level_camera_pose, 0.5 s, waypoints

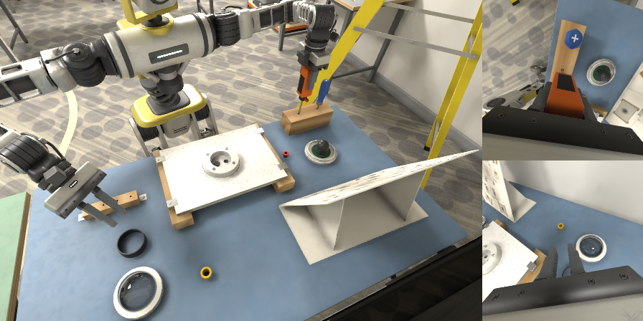R -273 507 257, 70 64 -30, -39 -1 -92, 21. L 229 494 761, 0 100 0, 38 1 -92, 42. Base. Camera 705, 1 77 64, 100 -1 0
R432627314570564470461499408021 L557623440500600500538501408042 B500500500

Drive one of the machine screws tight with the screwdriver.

L554604426500600500539500408032
